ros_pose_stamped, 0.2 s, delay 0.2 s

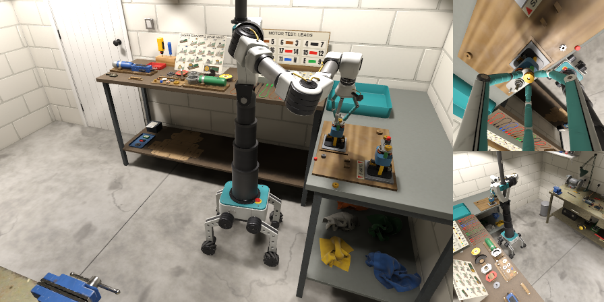R 458 -93 1016, 3 25 -97, -99 -13 -7, 30, tips 0 -21 199, 19 11 199, -19 11 199. Base. Camera 248 -1418 1658, -21 81 -54, 97 23 -2
pose: {position: {x: 0.4584, y: -0.0928, z: 1.0158}, orientation: {x: -0.749, y: 0.650, z: 0.070, w: 0.106}}
gripper: {position: 0.0304}
thumb: {thumb_x: 0.0000, thumb_y: -0.0213, thumb_z: 0.1991}
index: {index_x: 0.0188, index_y: 0.0108, index_z: 0.1993}
middle: {middle_x: -0.0190, middle_y: 0.0107, middle_z: 0.1992}
base: {forward: 0.0000, left: 0.0000, turn_left: 0.000}

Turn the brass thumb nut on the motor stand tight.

pose: {position: {x: 0.4587, y: -0.0930, z: 1.0126}, orientation: {x: -0.959, y: 0.255, z: 0.014, w: 0.126}}
gripper: {position: 0.0305}
thumb: {thumb_x: 0.0000, thumb_y: -0.0210, thumb_z: 0.1991}
index: {index_x: 0.0190, index_y: 0.0106, index_z: 0.1994}
middle: {middle_x: -0.0188, middle_y: 0.0101, middle_z: 0.1993}
base: {forward: 0.0001, left: 0.0001, turn_left: 0.000}
